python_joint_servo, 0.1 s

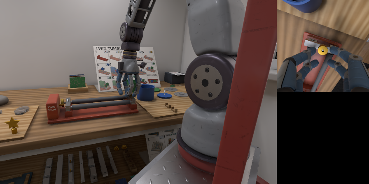R joints 17 15 129 7 36 168, 679 -96 78, 1 7 -100, -99 17 0, 33, tips 18 -24 146, 18 25 147, -18 19 146, -18 -19 146. Torso joints 382. Base. Camera 205 420 290, 60 -75 -28, -78 -63 3
arm.servo_j([0.289, 0.265, 2.255, 0.122, 0.636, 2.923])
arm.gripper.move(0.033)
arm.move_thumb(0.018, -0.024, 0.146)
arm.move_index(0.018, 0.025, 0.147)
arm.move_middle(-0.018, 0.019, 0.146)
arm.move_ring(-0.018, -0.019, 0.146)
torso.move(0.382)
base.move(0.000, 0.000, 0.000)

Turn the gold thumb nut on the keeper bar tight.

arm.gripper.move(0.029)
arm.move_thumb(0.018, -0.023, 0.146)
arm.move_index(0.018, 0.022, 0.147)
arm.move_middle(-0.018, 0.021, 0.146)
arm.move_ring(-0.018, -0.022, 0.146)
